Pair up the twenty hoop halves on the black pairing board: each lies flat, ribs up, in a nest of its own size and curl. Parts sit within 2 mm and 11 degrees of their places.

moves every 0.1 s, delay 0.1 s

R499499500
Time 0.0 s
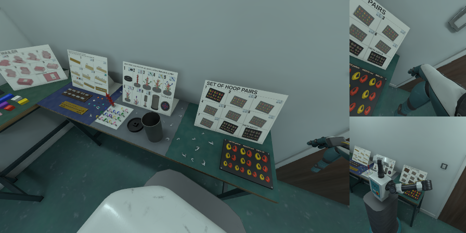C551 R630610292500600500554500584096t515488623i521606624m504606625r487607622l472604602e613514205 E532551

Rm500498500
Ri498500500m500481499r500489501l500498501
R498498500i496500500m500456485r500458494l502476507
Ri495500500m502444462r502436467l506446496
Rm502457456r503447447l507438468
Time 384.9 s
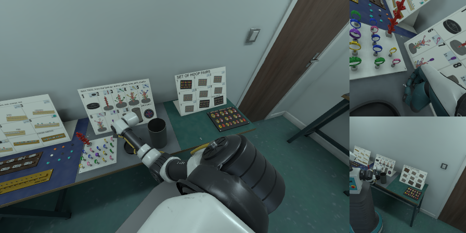C547 R416666362500600500411500546000t517538606i519555608m507543574r490540566l479539560e489622292 E452547

Rt500504498i500498498m500500497r500500497l500500497
hold
Rt500503499i500498499m500500497r500500497l501500497
Rm500500497r500500497
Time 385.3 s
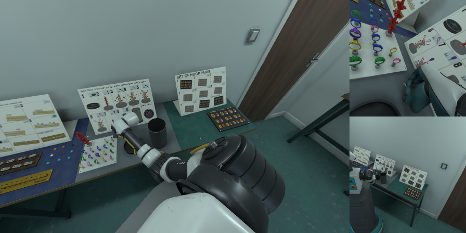C547 R416666362500600499411500546000t518538605i519552607m507543572r490540564l479539558e489622292 E452547

Rm500500497l501501498
Rm500500497r500501497l500501498
Rm500500497
R500498499l500501498
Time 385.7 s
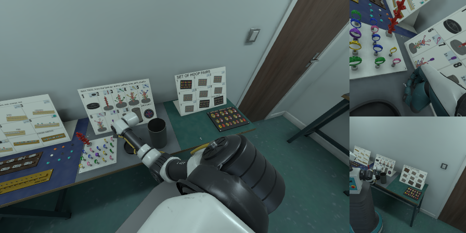C547 R416666362500600500411500545000t518538606i519552607m507543568r490540561l479540555e489622292 E452547

Rm500501498r500501499
hold
hold
R500497498
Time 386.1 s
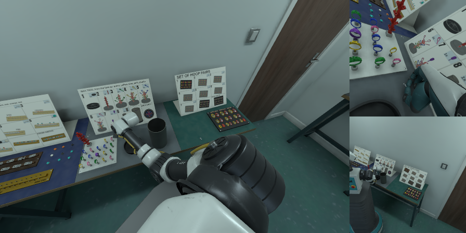C547 R416666362500600500411500545000t518538606i519552607m507544565r490541559l479541553e489622292 E452547

R500495498
R500493498
R500491499
R500490499
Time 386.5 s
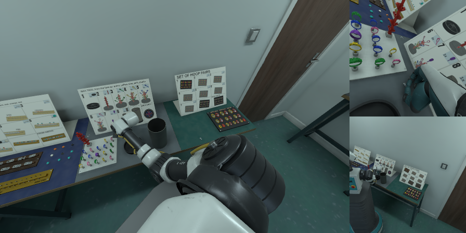C547 R416665362500600500411500546000t518538605i519552607m507544565r490541559l479541553e489622292 E452547

R500489499
R500492499
hold
hold
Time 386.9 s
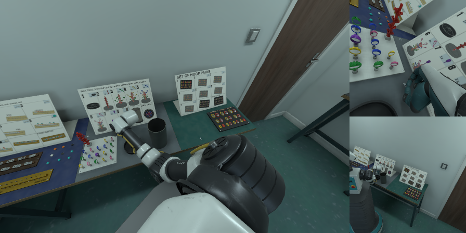C547 R416662362500600500411500546000t518538605i519552607m507544565r490541559l479541553e488622292 E452547

hold
R501491499501498500500
R503482500501496500500
R508472502500493500500
R514466503500491500500
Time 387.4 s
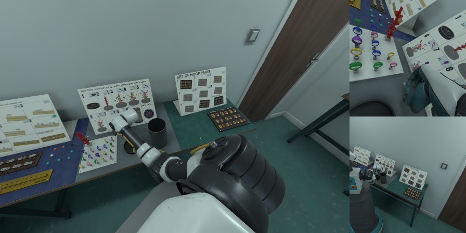C547 R416659362500600500410500543000t518538605i519552607m507544565r490541559l479541553e489622293 E452547

R521461506500489500500
R527460508500487500500
R532461510499486500500
R536465511499486500500i500497499r500501499
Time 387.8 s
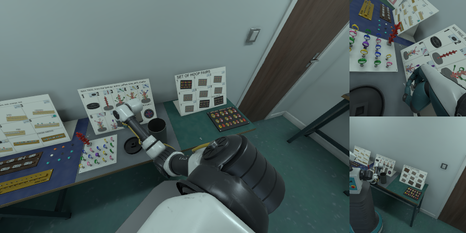C547 R422647364500600501405500532000t518538605i519552607m507544565r490541559l479541553e494621300 E452547

R541475512499486500500
R544486513500487500500
R545502514500487500500t500503499
R543514513499487500500
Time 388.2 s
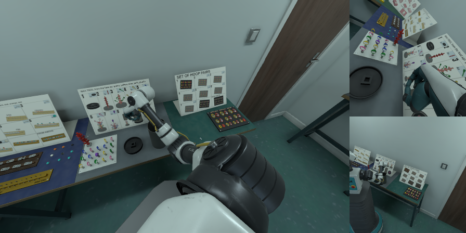C547 R440635370500600501401500511000t518538605i519552608m507544565r490542558l479541553e509619313 E452547

R538520511499488499500
R531519509499490500500
R523515507500492500500
R516510505500494500500
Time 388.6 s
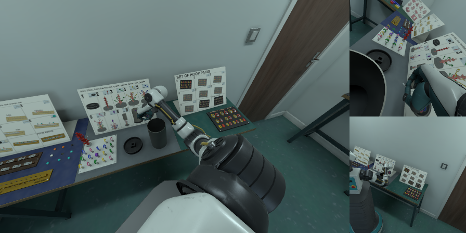C547 R454642374500600500400500494000t517539606i519552608m507544565r490542558l479541553e526616319 E452547

R508505501
hold
R500499499
R500498499
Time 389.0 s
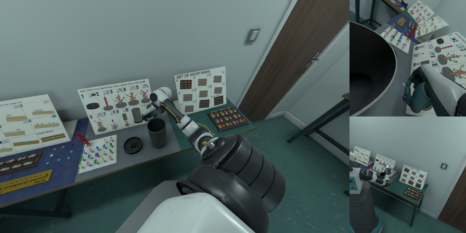C547 R459646376500600500401500489000t517539606i519552608m507544565r490542558l479541553e530615321 E452547

hold
Ri501496498 B499499500
B497498501
B495496502
B492493502
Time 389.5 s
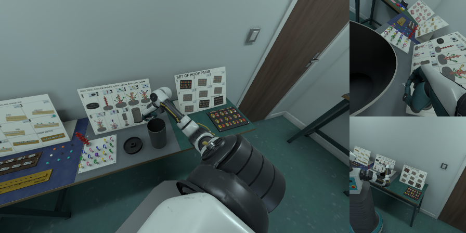C547 R459646376500600500401500489000t517538606i519552608m507544565r490542558l479541553e530615321 E452547

R501498499 B489490502
B486488503
B483486505
B481484505
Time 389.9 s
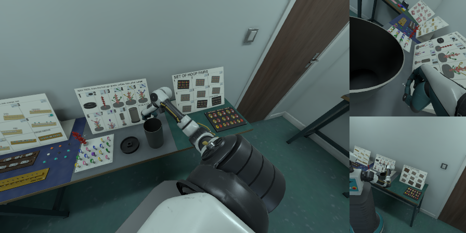C547 R460646376500600500401500489000t517538606i519552608m507544565r490542558l479541553e531615321 E452547

B479482505
B476480506
B474478507
B472476507
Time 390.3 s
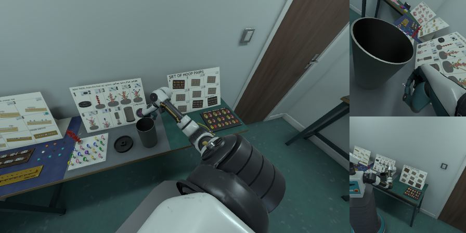C547 R459646376500600500401500489000t517538606i519552608m507544565r490542558l479541553e531615321 E452547

B470474508
B468473508
B467472508
B466471509
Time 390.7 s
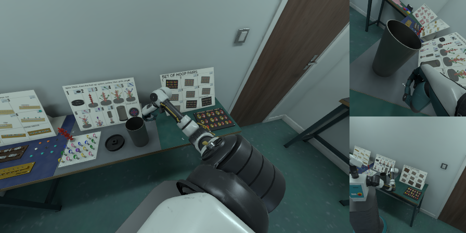C547 R459646376500600500401500489000t517538606i519552608m507544565r490542558l479541553e528615321 E452547

B465470509
B464469509
B462468510
B462467510
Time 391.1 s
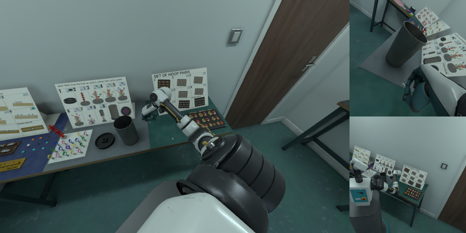C547 R459646376500600500401500489000t517538606i519552608m507544565r490542558l479541553e530615321 E452547

B463468509
B462468510
B462468510
B463468509
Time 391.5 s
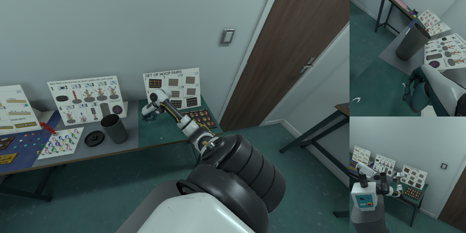C547 R459646376500600500401500489000t517538606i519552608m507544565r490542558l479541553e530615321 E452547

B463468509
B464469509
B465470509
B466472509
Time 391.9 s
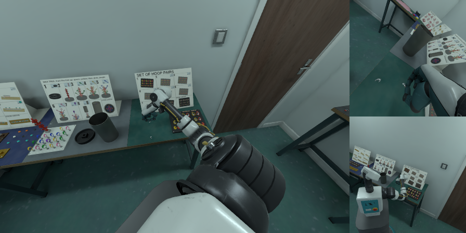C547 R459646376500600500401500489000t517538606i519552608m507544565r490542558l479541553e528615321 E452547

B467472509
B470474508
B471475507
B473478507
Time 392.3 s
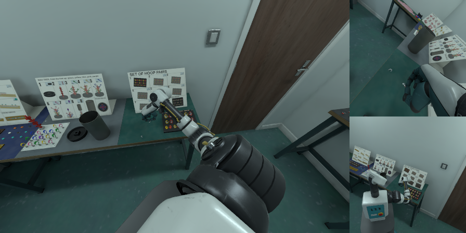C547 R459646376500600500401500489000t517538606i519552608m507544565r490542558l479541553e528615321 E452547

B475479506
B478481506
B480483505
B483485504
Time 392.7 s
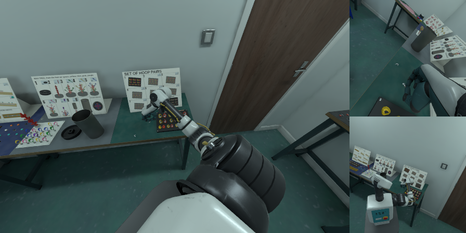C547 R459646376500600500401500489000t517538606i519552608m507544565r490542558l479541553e528615321 E452547

B485487504
B488490504
B491492502
B493494501
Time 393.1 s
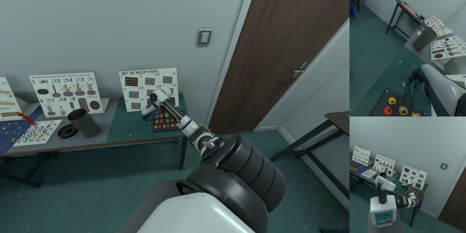C547 R459646376500600500401500489000t517538606i519552608m507544565r490542558l479541553e529615321 E452547

B496497501
hold
Rt501503499i500496497
hold
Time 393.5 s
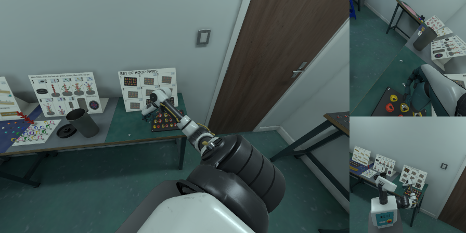C547 R459646376500600500401500489000t517538606i519552608m507544565r490542558l479541553e529615321 E452547

hold
hold
hold
hold
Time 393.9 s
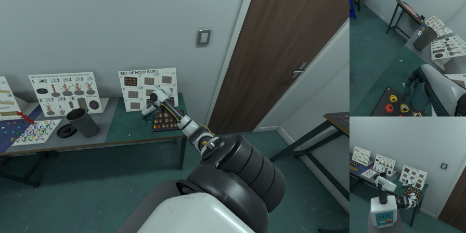C547 R459646376500600500401500489000t518538606i519551607m507544565r490542558l479541553e530615321 E452547

hold
R506502499500498500500
R513506500500495500500
R523512502500492500500
R529516503500490500500
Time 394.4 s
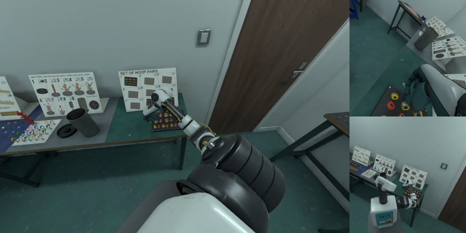C547 R461647376500600500401500487000t518538606i519551607m507544565r490542558l479541553e532614321 E452547

R526519502500490500500
R518518501500492500500
R509513499500495500500
R503507499501497500500
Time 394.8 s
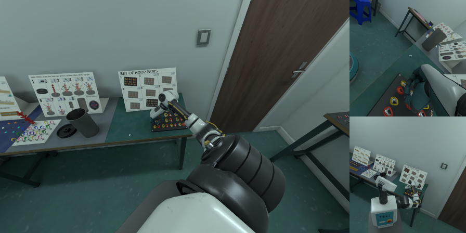C547 R471655378500600500404500473000t518538606i519551607m507544565r490542558l479541553e538612322 E452547

hold
R499500499500499500500
hold
hold
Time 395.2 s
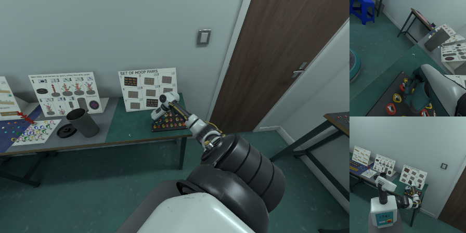C547 R472657378500600500405500470000t518538606i519551607m507544565r490542558l479541553e538612322 E452547

hold
R499503500
R498508501
R498510502
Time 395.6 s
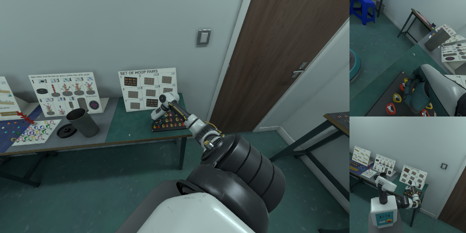C547 R471658378500600500405500470000t518538606i519551607m507544565r490542558l479541553e538613322 E452547

R498508501
R499506500
R500504499
hold
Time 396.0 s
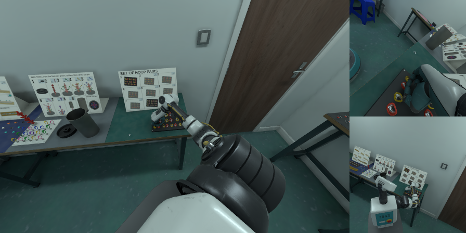C547 R471662379500600500405500470000t518538606i519551607m507544565r490542558l479541553e535614322 E452547

R500499499
R500499499
hold
hold
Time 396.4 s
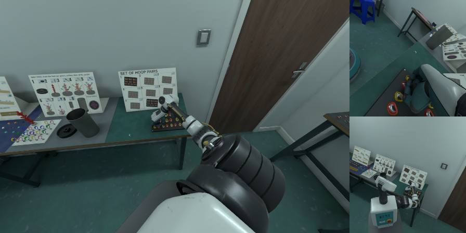C547 R471663379500600500405500470000t518538606i519551607m507544565r490542558l479541553e535614322 E452547

Rt500502499i500498499
Rt500501500i500499500
Rt500498500i500502500
Rt500495500i499505500
Rt500493500i499509500m500500502r500500502l500500502
Rt500493500i499509500l500499502
Rt500497500i499508501m500497505r500497504l501497503
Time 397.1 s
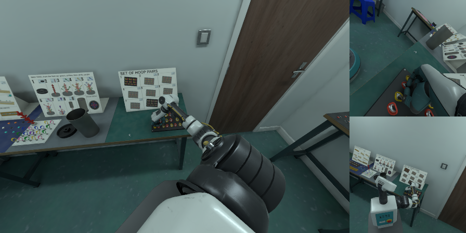C547 R471663379500600500405500470001t518534606i519555607m507544565r490542558l479541553e535614322 E452547

Rt500501500i499505501m499499507r500498504l500498503
Ri499504501l501498503
Ri499503501r500500502l500500502
Rm500501502r500500502l500500502
